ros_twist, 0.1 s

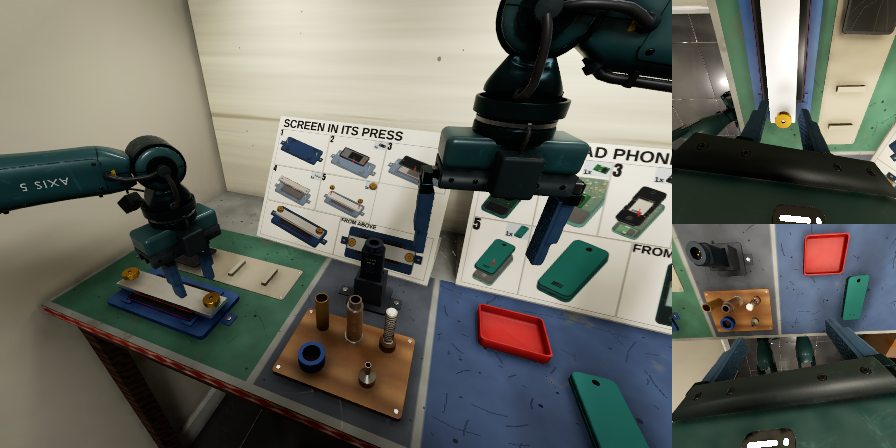R 407 -89 227, 0 0 -100, 0 -100 0, 110. L 451 320 72, 1 1 -100, 91 -42 0, 42. Base. Camera 118 16 415, 84 15 -52, 18 -98 0

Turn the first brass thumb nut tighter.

right_twist: {linear: {x: 0.000, y: 0.000, z: 0.000}, angular: {x: 0.00, y: 0.00, z: 0.00}}
right_gripper: {position: 0.110}
left_twist: {linear: {x: -0.009, y: -0.069, z: -0.081}, angular: {x: -0.02, y: 0.07, z: 0.42}}
left_gripper: {position: 0.042}
cmd_vel: {linear: {x: 0.000, y: 0.000}, angular: {z: 0.00}}
